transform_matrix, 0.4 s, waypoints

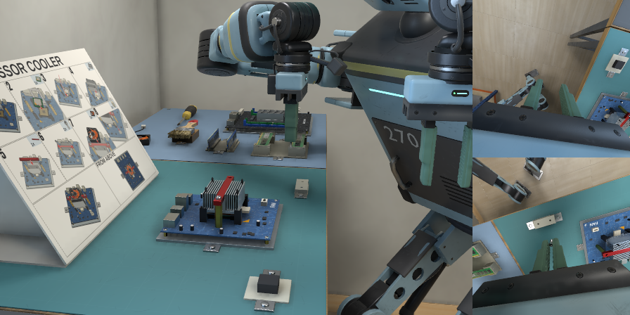R 380 -70 115, 0 1 -100, 64 77 0, 8. L 400 313 148, 0 0 -100, 81 -59 0, 34. Base. Camera 912 748 348, -43 -86 -28, -89 45 1
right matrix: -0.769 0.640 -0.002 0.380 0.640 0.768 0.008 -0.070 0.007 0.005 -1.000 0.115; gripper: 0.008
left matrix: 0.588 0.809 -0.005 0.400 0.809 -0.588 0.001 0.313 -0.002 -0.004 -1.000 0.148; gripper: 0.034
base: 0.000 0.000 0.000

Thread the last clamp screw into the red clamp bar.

right matrix: -0.998 -0.055 0.000 0.449 -0.055 0.998 0.013 -0.052 -0.001 0.013 -1.000 0.119; gripper: 0.000
